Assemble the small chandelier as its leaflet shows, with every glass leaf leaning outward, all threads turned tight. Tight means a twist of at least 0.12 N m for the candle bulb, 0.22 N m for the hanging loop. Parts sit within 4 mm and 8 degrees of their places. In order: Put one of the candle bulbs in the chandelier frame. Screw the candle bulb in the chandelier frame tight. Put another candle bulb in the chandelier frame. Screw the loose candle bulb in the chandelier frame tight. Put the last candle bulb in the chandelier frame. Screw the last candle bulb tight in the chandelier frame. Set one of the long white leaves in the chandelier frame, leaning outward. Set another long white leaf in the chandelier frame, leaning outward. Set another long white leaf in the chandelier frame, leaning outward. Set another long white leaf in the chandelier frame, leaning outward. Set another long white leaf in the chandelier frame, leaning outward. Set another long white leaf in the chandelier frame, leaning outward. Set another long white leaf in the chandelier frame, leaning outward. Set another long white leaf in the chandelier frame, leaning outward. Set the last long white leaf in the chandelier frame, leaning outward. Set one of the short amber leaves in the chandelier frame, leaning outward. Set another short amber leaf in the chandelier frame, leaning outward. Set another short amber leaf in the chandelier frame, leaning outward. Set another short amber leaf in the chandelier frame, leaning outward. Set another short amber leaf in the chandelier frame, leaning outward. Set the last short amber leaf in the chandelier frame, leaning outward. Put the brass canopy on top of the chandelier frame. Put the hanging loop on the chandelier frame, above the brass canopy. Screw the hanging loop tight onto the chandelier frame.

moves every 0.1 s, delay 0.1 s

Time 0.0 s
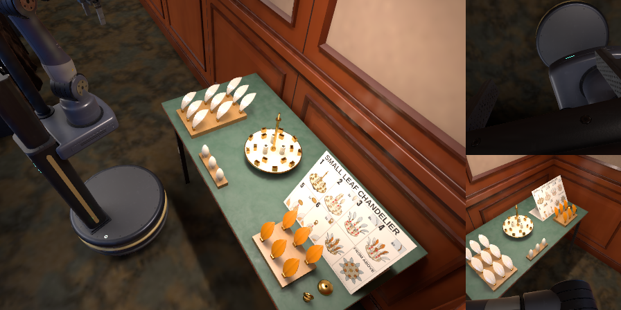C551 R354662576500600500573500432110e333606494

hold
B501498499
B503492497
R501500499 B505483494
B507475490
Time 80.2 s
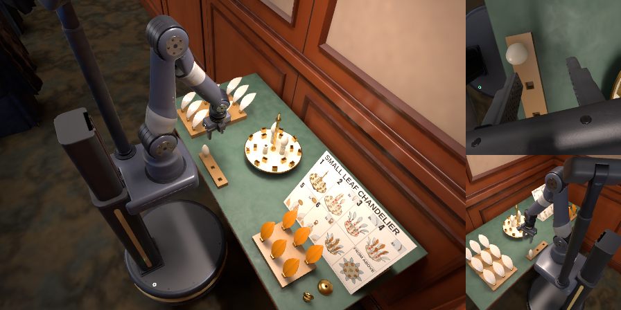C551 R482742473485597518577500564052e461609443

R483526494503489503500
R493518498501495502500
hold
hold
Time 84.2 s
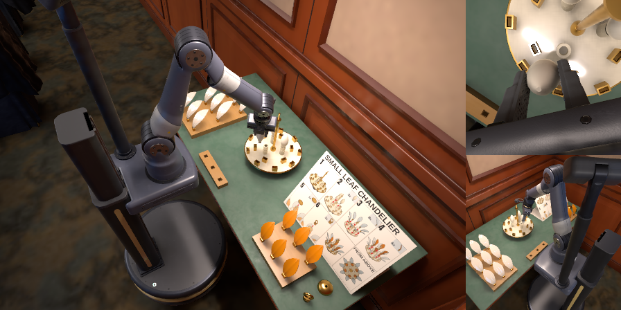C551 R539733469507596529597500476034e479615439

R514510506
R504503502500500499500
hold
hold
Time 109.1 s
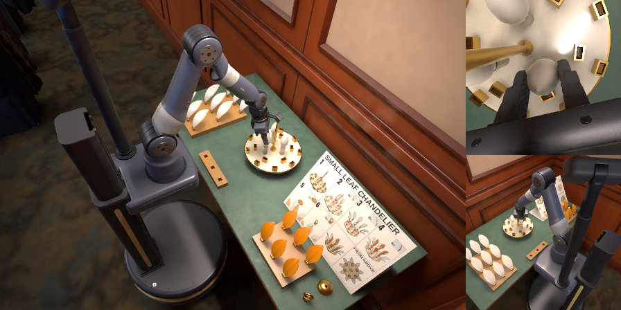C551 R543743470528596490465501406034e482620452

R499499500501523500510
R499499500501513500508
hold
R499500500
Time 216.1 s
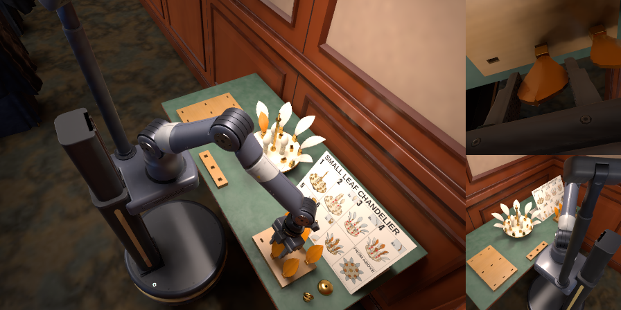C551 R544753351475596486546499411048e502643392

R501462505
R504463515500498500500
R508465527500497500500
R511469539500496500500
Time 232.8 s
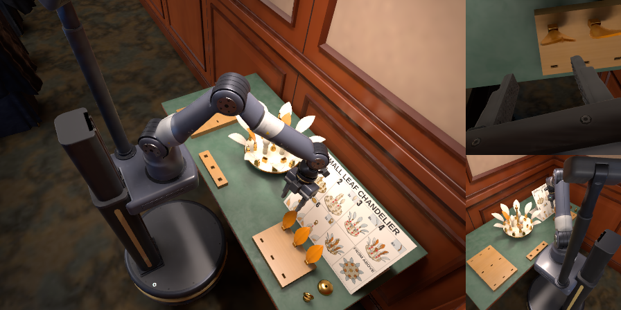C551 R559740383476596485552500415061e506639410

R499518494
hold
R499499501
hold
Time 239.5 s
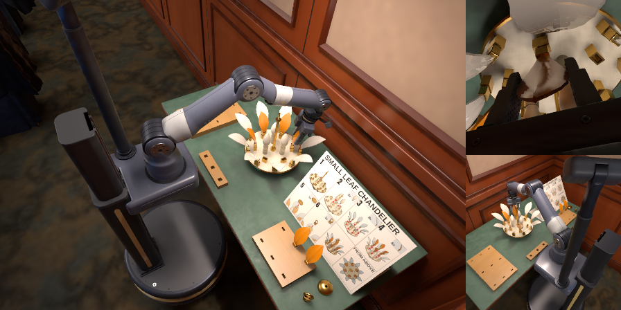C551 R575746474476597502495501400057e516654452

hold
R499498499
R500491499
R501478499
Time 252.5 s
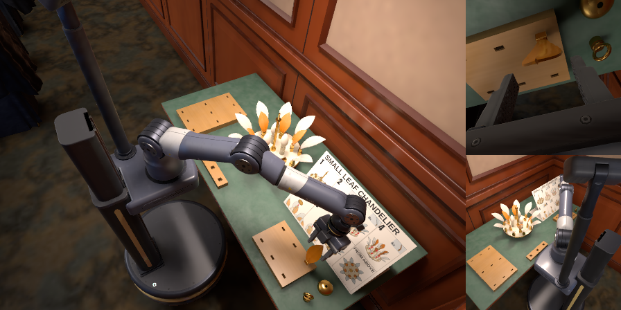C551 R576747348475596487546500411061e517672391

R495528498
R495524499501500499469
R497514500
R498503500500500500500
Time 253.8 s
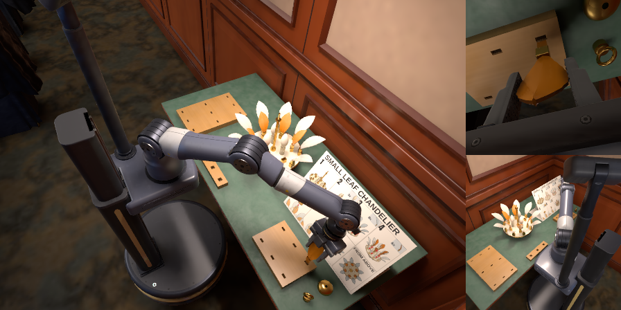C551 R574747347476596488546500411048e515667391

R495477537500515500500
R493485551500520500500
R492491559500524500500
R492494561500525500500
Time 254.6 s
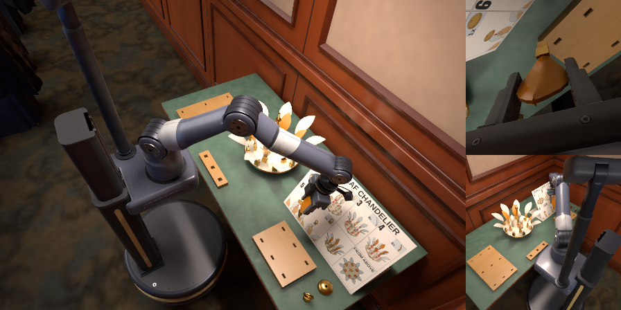C551 R569736391474596504484500401048e510644410

R494494562500526500500
R493494562501525500500
R493494562501525499500
R494494561500526499500
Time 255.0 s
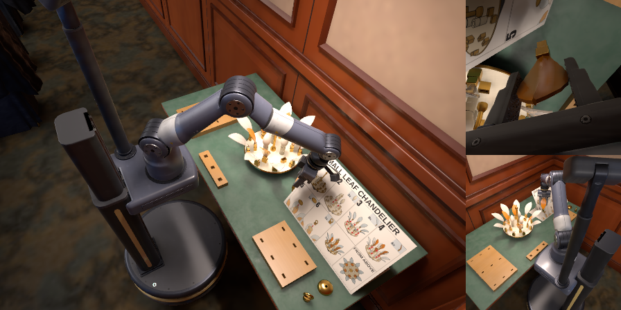C551 R566734418477596513448500414048e506636421

R495494561500526500500
R495494561500525500500
R494496558500524499500
R495503544500519499500
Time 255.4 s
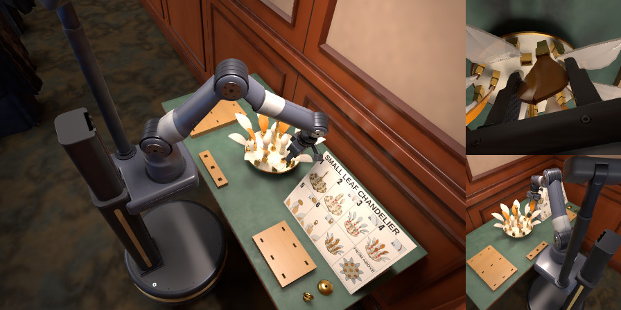C551 R564732445484597520420499440048e501630432

R497509527501512500500
R499508512501506500500
hold
hold
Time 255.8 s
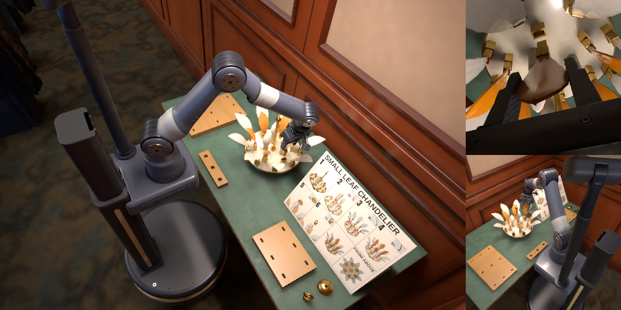C551 R563735456488597523411500454048e501631435

hold
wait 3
R499499498
hold
hold
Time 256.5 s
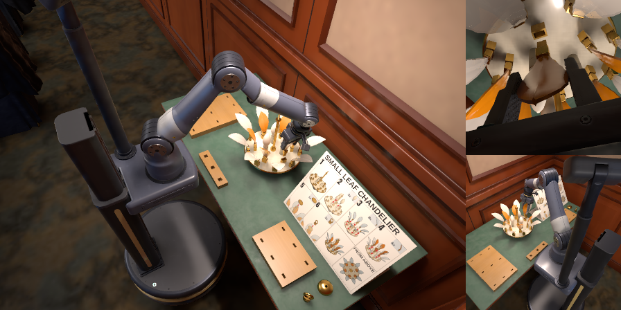C551 R563735455488597523411500454048e501630435

hold
R500508500500500499500
R500517500499500498500
R499519500
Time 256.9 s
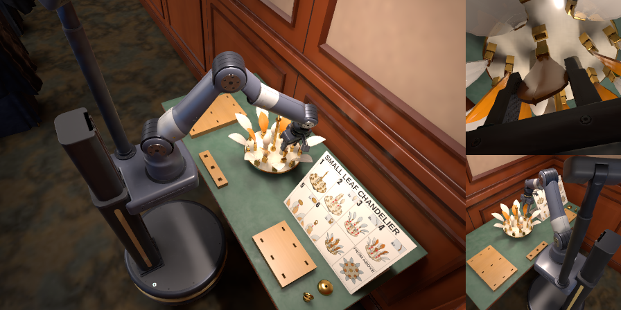C551 R563739455489597522411501454048e502632435

R498516500
R499514500
R499513499
R499508499500500500500
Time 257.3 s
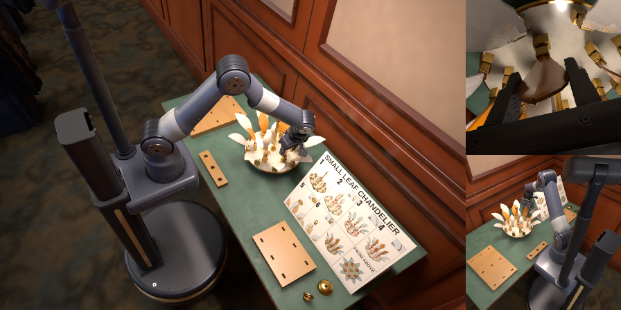C551 R563745455490597522411501454048e505635436

hold
hold
R499501500500500500513
hold
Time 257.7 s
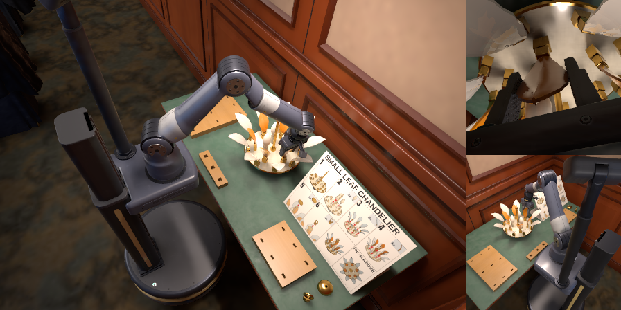C551 R563746455490597523411502454053e505635436

hold
hold
R499497499
R500485497
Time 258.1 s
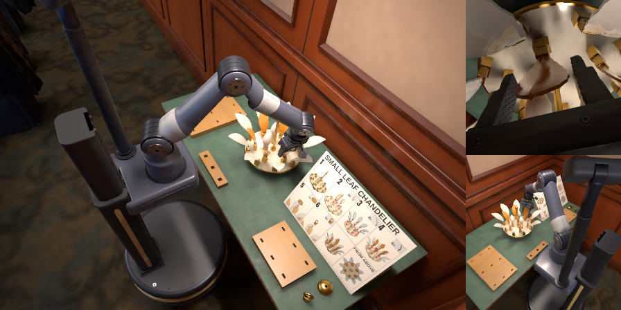C551 R563746455490597522411502454061e505635436

R502471494
R503461488499500500500
R504459480498499500500
R506473463497498499500
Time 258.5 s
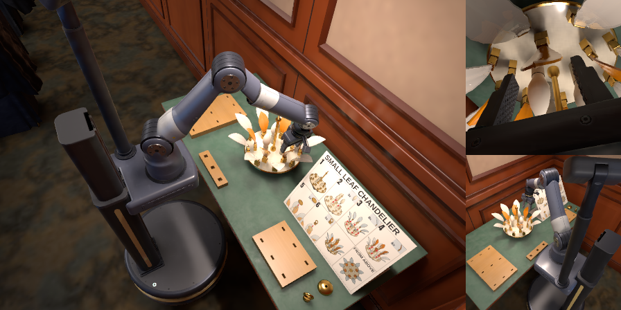C551 R565731450490597521412501453061e499629433

R509490446495497497500
R510502438494496497500
R509507437494496497511
R509510436494496496500
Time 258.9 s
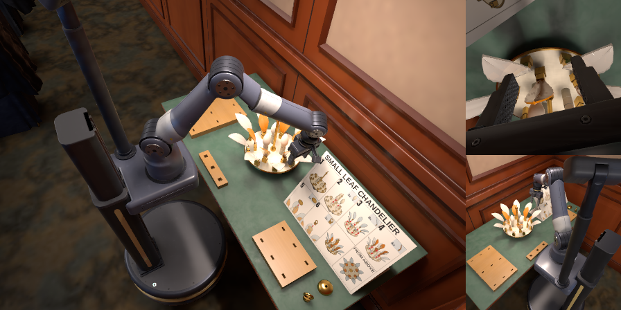C551 R569730425494599513414501448062e500630424

R509511437493496496500
R510513437493496496500
R510514438493496496500
R510515439494496496500
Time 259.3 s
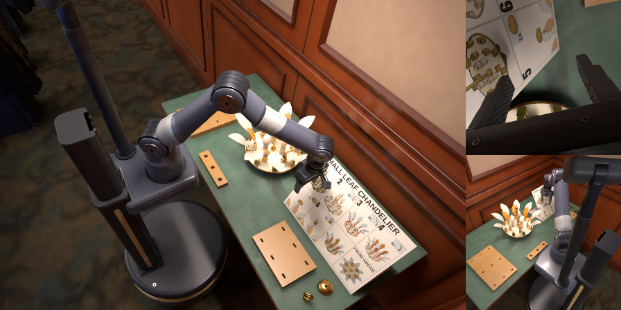C551 R574735397499600503418501443072e503635413

R509516439494496496500
R509517439493496496500
R510518439493497496500
R510520440494497495500
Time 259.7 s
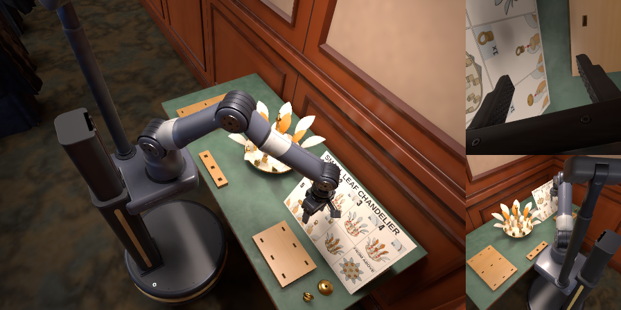C551 R578743371504600495421500439072e507644401

R510521440494496495500
R510521440494496495500
R510521442494496495500
R509522443495496495500
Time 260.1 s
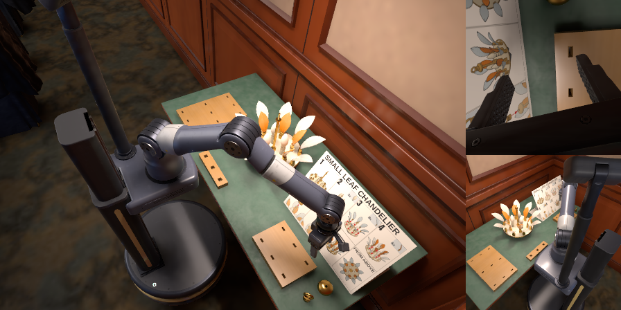C551 R583752344511599487425500434072e510657389

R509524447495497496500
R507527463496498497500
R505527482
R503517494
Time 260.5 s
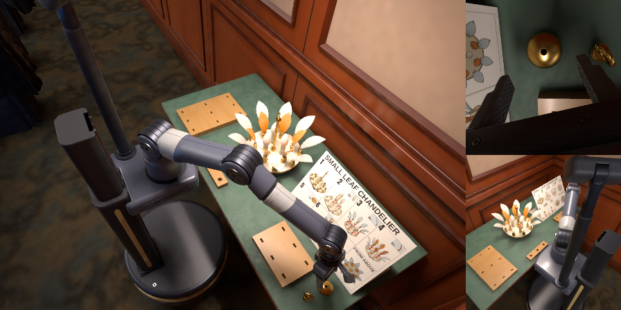C551 R586763328516597483427500432072e511674380

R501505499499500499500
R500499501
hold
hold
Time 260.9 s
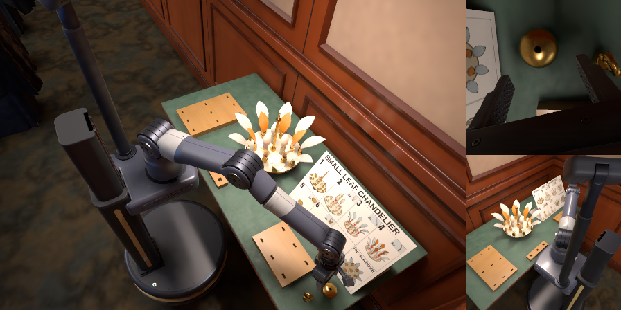C551 R586765327516597482427500432072e512675380

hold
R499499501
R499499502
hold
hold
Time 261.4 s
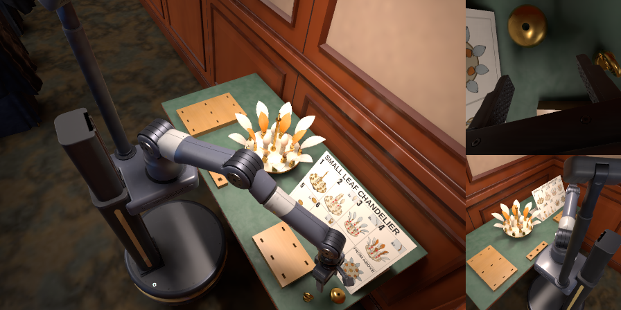C551 R586765327516597482427500432072e512675380

hold
R504494495497490496500
R509489489494478492500
R513484485492470488500
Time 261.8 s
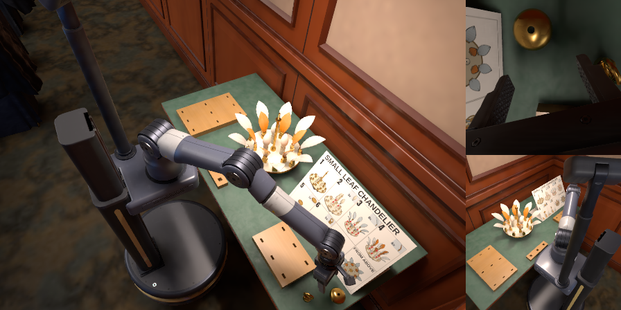C551 R588763325525595481439500421072e510672379

R515485484492467486500
R513498488495476489500
R509514494498487494500
R505513498499495498500
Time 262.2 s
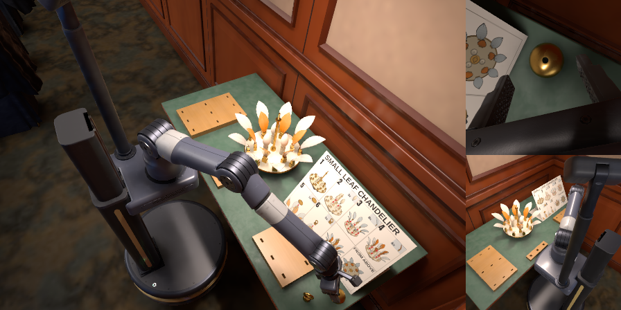C551 R594763320544589487470501404072e508675375

hold
R500499501
hold
R499501501
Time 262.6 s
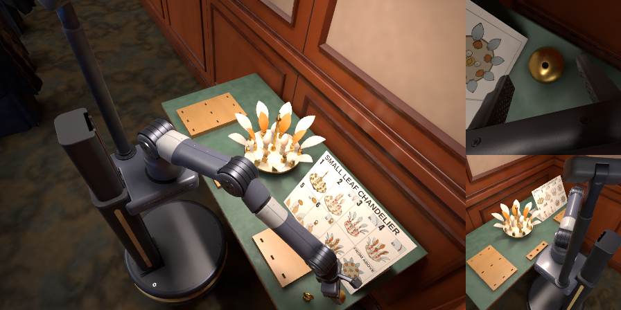C551 R595764320545588487471500404072e508676374

R501507500
R503515500
R504520500
R504521500
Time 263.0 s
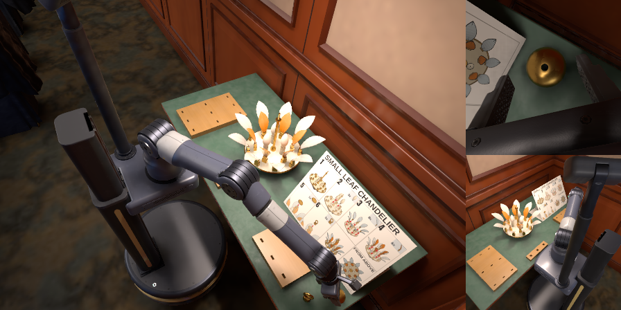C551 R596770319545588487471500404072e509682374

R504519499
R504516499
R502509500
hold
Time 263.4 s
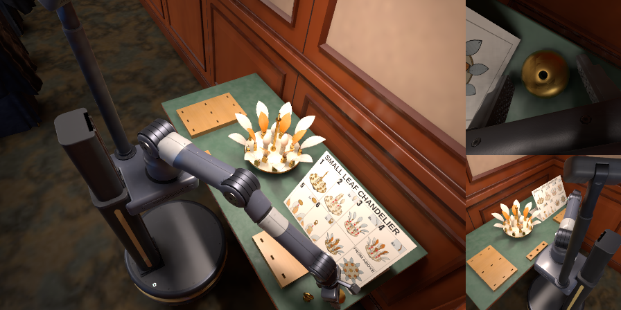C551 R598777319545588487471500404072e510691374

hold
R499499500500500500460
R499499500500500500460
R499499500500500500464
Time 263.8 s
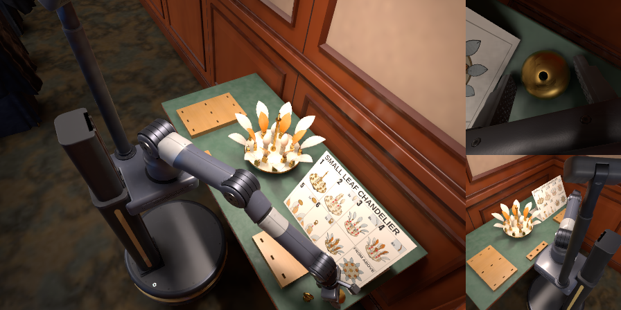C551 R598777319545588487471500404057e510691374

hold
hold
hold
R498496501
R493486503
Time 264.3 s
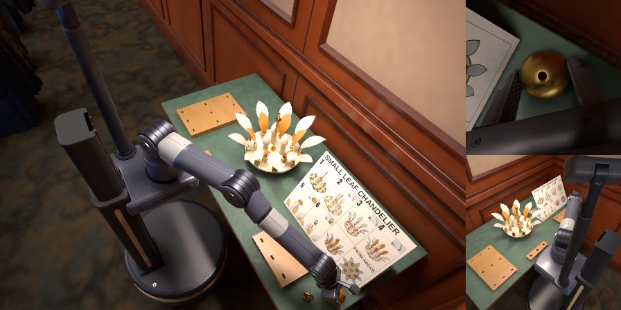C551 R598777319545589487471500404053e510691374

R487474505
R482465513
R481462524500500500500
R483466539
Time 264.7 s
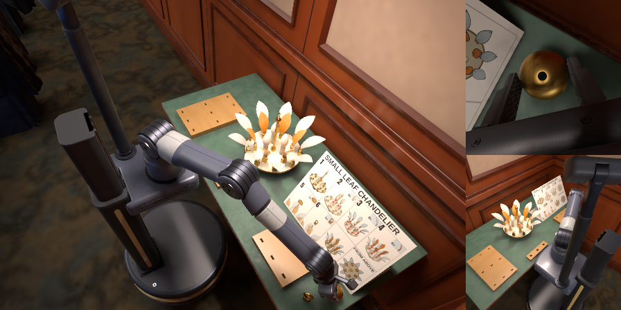C551 R592766323545588486471500404053e507668377

R485473549
R486475555
R486475556
R486475556
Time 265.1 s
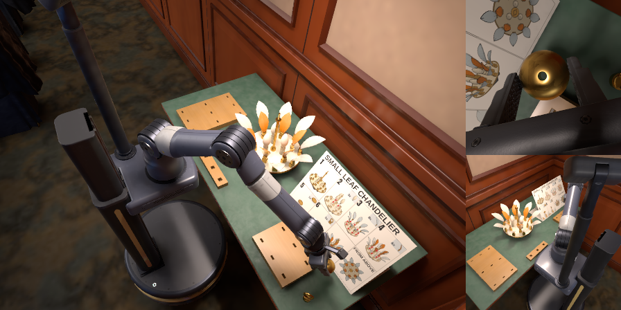C551 R585754344545588486471500404053e503647389

R487475555
R487475556
R487475556
R486475555
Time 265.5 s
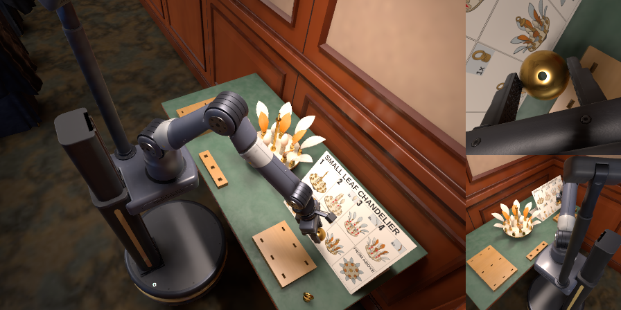C551 R579743368545588486471500404053e497632403

R486475555
R487476555
R487476555
R487475555
